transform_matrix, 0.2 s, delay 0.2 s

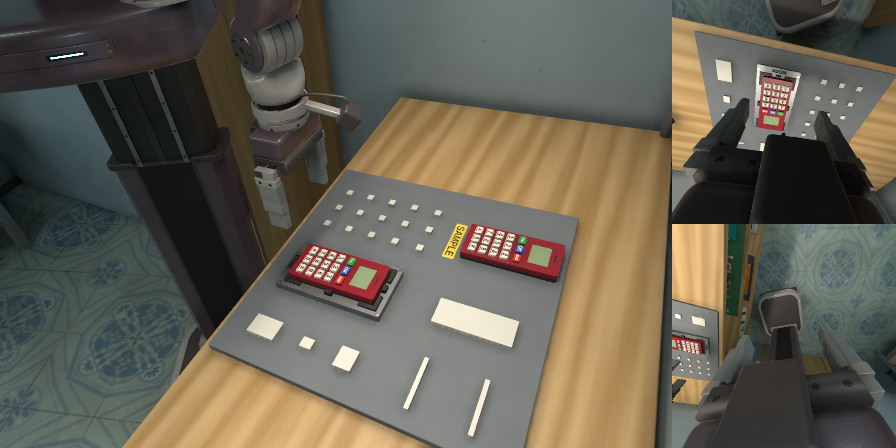R 341 -77 287, 0 0 -100, 0 -100 0, 94. L 187 321 154, 1 -1 -100, -89 46 -1, 94. Base. Camera 716 427 572, -74 -9 -67, -1 99 -12
right matrix: 1.000 0.000 -0.002 0.341 0.000 -1.000 -0.001 -0.077 -0.002 0.001 -1.000 0.287; gripper: 0.094
left matrix: -0.457 -0.890 0.006 0.187 -0.890 0.457 -0.007 0.321 0.003 -0.009 -1.000 0.154; gripper: 0.094
base: 0.000 0.000 0.000

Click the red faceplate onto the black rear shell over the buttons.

done
